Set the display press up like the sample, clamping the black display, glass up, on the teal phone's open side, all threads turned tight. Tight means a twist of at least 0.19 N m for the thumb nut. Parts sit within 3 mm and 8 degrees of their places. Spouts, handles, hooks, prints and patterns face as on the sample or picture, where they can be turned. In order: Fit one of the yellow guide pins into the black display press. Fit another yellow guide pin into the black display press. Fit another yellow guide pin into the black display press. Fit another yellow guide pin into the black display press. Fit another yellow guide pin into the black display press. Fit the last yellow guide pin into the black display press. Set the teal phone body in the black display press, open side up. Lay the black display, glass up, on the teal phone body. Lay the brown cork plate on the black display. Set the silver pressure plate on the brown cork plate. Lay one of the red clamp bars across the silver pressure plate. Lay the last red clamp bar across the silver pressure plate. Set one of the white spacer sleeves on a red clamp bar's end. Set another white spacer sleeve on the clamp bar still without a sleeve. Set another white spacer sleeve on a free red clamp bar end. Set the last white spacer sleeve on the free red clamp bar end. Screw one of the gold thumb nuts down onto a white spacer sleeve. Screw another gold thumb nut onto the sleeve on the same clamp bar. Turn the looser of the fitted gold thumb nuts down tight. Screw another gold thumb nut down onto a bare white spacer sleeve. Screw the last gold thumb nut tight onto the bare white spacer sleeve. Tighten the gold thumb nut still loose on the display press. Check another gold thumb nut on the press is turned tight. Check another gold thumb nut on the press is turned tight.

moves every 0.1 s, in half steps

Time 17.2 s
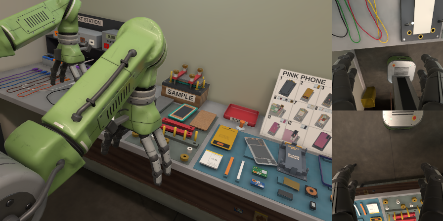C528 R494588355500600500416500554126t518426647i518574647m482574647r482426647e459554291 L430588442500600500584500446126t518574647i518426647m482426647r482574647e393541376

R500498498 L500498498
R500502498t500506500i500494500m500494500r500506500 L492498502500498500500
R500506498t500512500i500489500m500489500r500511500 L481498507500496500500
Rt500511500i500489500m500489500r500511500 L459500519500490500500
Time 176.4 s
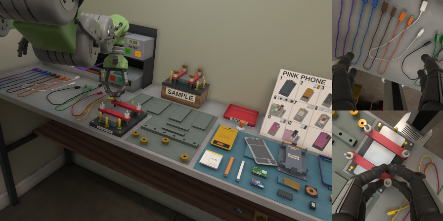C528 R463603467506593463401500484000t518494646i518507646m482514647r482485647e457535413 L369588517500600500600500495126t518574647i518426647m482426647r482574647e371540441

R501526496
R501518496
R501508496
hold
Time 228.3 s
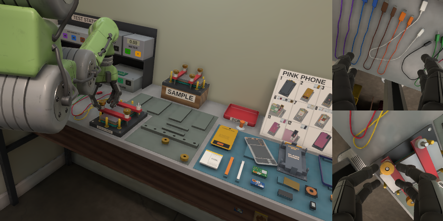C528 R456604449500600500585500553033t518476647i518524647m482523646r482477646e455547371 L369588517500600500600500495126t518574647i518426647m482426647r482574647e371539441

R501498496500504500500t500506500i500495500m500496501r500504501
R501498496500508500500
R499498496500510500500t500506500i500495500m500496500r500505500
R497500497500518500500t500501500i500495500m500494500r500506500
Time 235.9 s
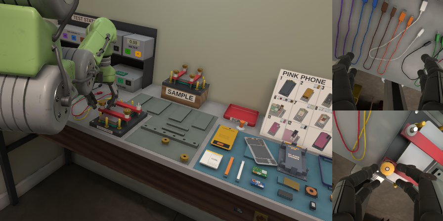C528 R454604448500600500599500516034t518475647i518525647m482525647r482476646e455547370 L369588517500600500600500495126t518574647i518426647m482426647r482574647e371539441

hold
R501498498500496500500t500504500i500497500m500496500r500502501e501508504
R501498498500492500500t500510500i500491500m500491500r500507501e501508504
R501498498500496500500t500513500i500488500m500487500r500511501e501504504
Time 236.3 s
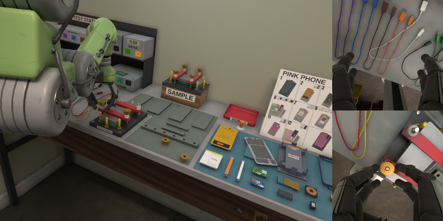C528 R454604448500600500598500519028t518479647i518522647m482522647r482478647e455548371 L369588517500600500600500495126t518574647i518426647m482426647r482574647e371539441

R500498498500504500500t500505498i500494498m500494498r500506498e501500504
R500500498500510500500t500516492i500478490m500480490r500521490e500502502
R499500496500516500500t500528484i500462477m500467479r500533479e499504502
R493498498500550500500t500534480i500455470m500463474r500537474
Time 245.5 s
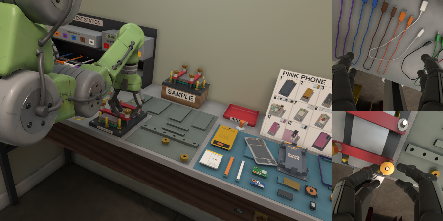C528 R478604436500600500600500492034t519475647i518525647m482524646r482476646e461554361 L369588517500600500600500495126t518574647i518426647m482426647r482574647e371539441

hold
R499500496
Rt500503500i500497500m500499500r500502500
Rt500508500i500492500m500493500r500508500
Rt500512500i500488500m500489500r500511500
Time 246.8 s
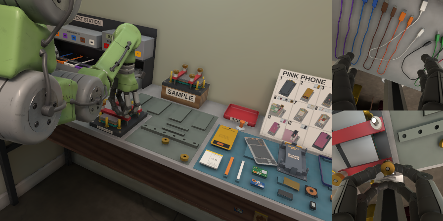C528 R475605437500600500571500430019t518483646i518518646m482505641r482496640e460557363 L369588517500600500600500495126t518574647i518426647m482426647r482574647e371539441

R491496513500618500500
R493498514500620500500
R497498513500618500500
R501498514500618500500
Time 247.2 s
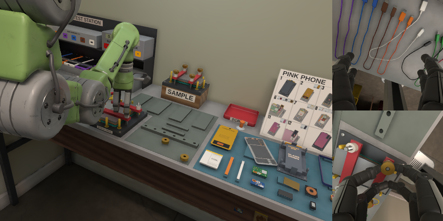C528 R474605441500600500495500400019t517483646i518518646m482505641r482496641e460561367 L369588517500600500600500495126t518574647i518426647m482426647r482574647e371539441

R505498513500618500500
R507496513500620500500
R511496512500618500500
R513498509500618500500e506502515
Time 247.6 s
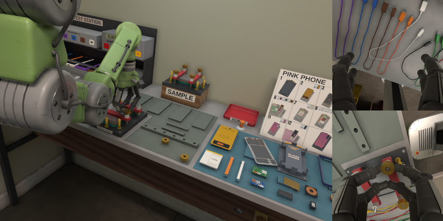C528 R476605444500600500422499437018t517484646i518518646m482505641r482496641e462565371 L369588517500600500600500495126t518574647i518426647m482426647r482574647e371539441

R516498504501620498500e506496509
R517496502500620498500e506500509 Le500498502
R518496498500618500500e508500506
R517498496500618500500t502532482i499455471r500529480e507502504 Le500496502
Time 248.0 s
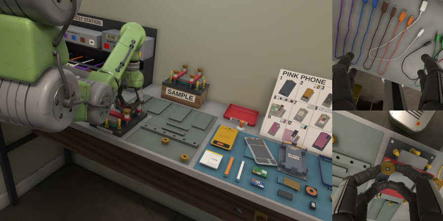C528 R479605445500600500401500516018t517484646i518518646m482505641r482496641e463564373 L369588517500600500600500495126t518574647i518426647m482426647r482574647e371539441

R516498492500618500500i499455471e506500499
R515496488500620500500i498455471e505500495
R513498484500620500500i498455471e504498491
R510498483500612500500i498455471e501500489 Le501506504
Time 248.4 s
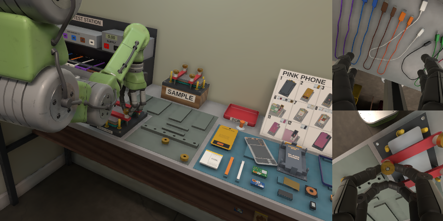C528 R482605443500600500446500584018t517484646i518518646m482505641r482496641e464565371 L369588517500600500600500495126t518574647i518426647m482426647r482574647e371538441

R505496488500572500500i498455471
R502498493500530500500i498455471
Ri498455471
Ri497455471
R500498498500506500500i497455471
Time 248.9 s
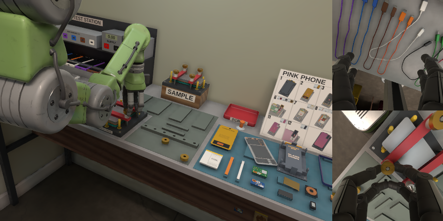C528 R483605442500600500465500594018t517484646i518518646m482505641r482496641e464565370 L369588517500600500600500495126t518574647i518426647m482426647r482574647e371539441

R501496496500522500500i497455471
R502496493500534500500i497455471e500498498
R500498494500528500500i497455471
R501498496500514500500i497455471
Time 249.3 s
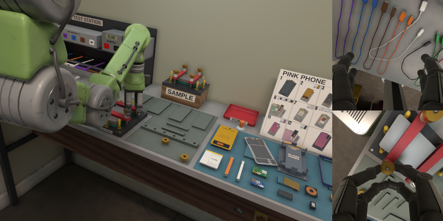C528 R483605441500600500479500598018t517483646i518518646m482505641r482496641e464565370 L369588517500600500600500495126t518574647i518426647m482426647r482574647e371539441

Ri497455471
Rt503532482i496455471
Rt502525487i497464480m500477486r500523486
R500496498500508500500t501509497i499486495m500491496r500508496
R499496496500510500500t500499500i500500501m500500501r500500501
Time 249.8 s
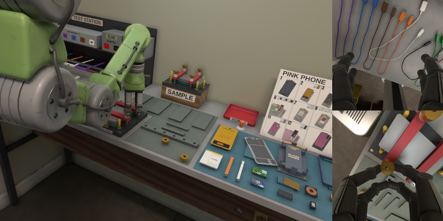C528 R483605441500600500482500598019t517483646i518518646m482506641r482496641e464565370 L369588517500600500600500495126t518574647i518426647m482426647r482574647e371539441

R501498496500510500500t500499500i500501500m500501500r500499500
R501498496500510500500t500499499i500502499m500501499r500499499
Rt500499499i500502499m500502499r500499499
R499496496500506500500t501495500i500505500m500508501r500492501
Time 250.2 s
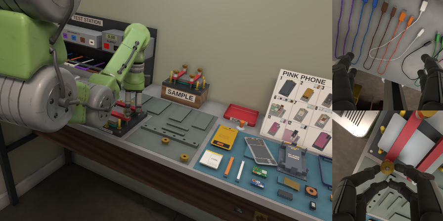C528 R483604441500600500487500599025t516480646i518521646m482508642r482493641e464565370 L369588517500600500600500495126t518574647i518426647m482426647r482574647e371539441

R499484496t502493500i500506500m500512503r500487503
R503470495500498500500t502495501i500504501m500513504r500486504
R514466490500486500500t501499500i500501500m500510503r500489503
R527470483500470500500m500507502r500493502
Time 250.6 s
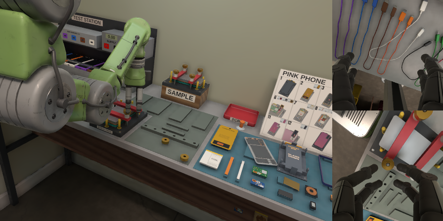C528 R484600440501600500485500599036t518474646i518526647m482521645r482480645e464562370 L369588517500600500600500495126t518574647i518426647m482426647r482574647e371539441

R548482469500444502500t500501500r500495501
R567492456500420500500r500497501
R577498447500406500500
R577500445500400500500
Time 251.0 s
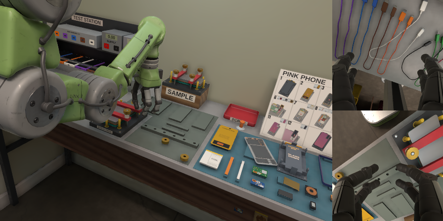C528 R496597433500600500438500578034t518475646i518525646m482524646r482475646e467558365 L369588517500600500600500495126t518574647i518426647m482426647r482574647e371539441

R577500444500398500500
R576504442500398498500
R573522438500400498500
R571542437500400498500
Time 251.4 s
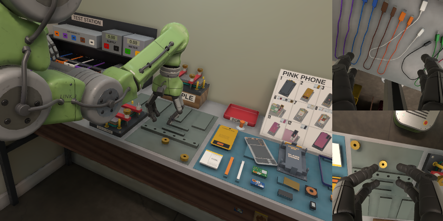C528 R512599421500600500401500517034t518475646i518525646m482524646r482475646e470555359 L369588517500600500600500495126t518574647i518426647m482426647r482574647e371539441

R570564435500402498500
R566574436500408498500
R551562450500430498500
R533542467500454498500
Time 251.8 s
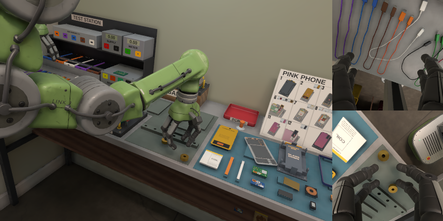C528 R525613409500600500410499456034t518475646i518525646m482525646r482475646e472557354 L369588517500600500600500495126t518574647i518426647m482426647r482574647e371539441

R516520483500476498500
hold
Re498490499
hold
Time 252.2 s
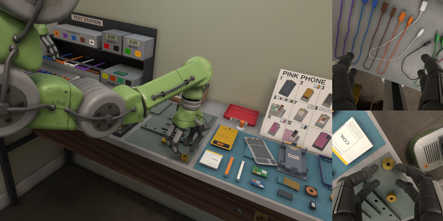C528 R528615407500600500416500446034t518475646i518525646m482525646r482475646e472558354 L369588517500600500600500495126t518574647i518426647m482426647r482574647e371539441

hold
R499508496
R499516494
R499520494502500501500e499504496
